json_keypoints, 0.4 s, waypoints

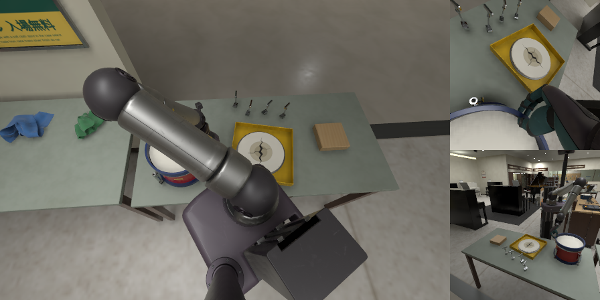R 411 -39 191, 20 35 -91, -46 -79 -40, 6, tips 15 35 124, 23 55 125, 6 56 125, -10 43 55, -22 42 50. Base. Head -33 63. Camera -5 121 1019, 37 -24 -89, -54 -84 0
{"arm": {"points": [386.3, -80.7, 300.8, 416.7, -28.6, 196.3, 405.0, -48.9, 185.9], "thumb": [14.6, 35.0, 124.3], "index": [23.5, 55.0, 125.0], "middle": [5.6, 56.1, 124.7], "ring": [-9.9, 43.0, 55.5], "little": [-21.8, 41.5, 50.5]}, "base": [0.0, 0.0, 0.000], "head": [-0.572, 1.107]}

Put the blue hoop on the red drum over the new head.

{"arm": {"points": [385.6, -80.5, 294.1, 415.0, -30.1, 188.8, 405.9, -45.9, 180.6], "thumb": [15.9, 54.9, 117.2], "index": [21.8, 46.8, 122.0], "middle": [6.1, 48.2, 121.0], "ring": [-10.1, 42.5, 55.9], "little": [-21.5, 41.5, 50.4]}, "base": [-0.2, -0.1, 0.000]}
